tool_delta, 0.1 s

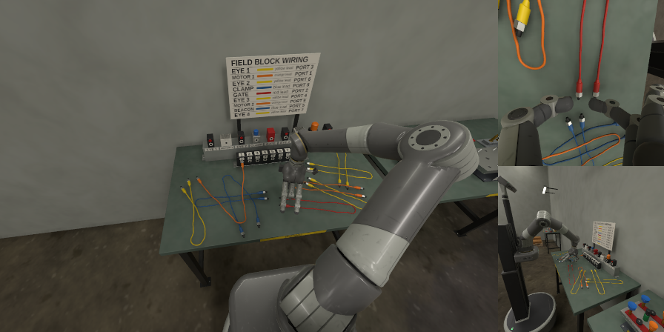R 184 750 534, -7 99 -12, -10 -13 -99, 25, tips 0 -25 158, 30 119 162, 0 23 161, -30 125 157. Base. Head -8 47. Camera 814, 0 73 68, 100 0 0

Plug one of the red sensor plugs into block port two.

R503496528498500500501t500500500i500505496m500500500r500500500 B500500500
